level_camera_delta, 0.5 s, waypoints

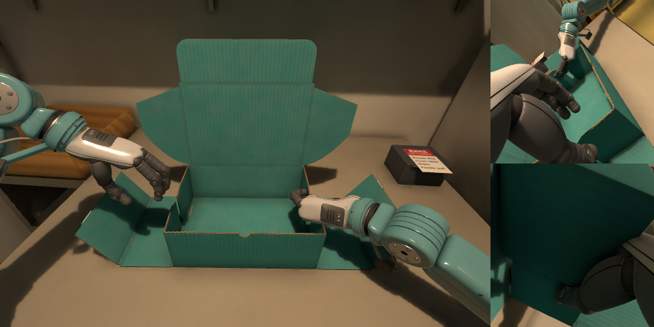R 142 371 387, 0 42 91, -100 -4 2, 0, tips 17 39 125, 21 52 126, 5 53 124. L -185 288 303, 18 98 1, -98 18 -10, 46, tips 15 -16 124, 21 -76 125, 4 -78 125. Base. Head 0 36. Camera 450, 0 58 81, 100 0 0

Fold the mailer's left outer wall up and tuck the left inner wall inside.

R500510499506500499500t499515495i499491496m500497499 L386523551503503470501t500501500i500498500m500500500 B500500500 E500501
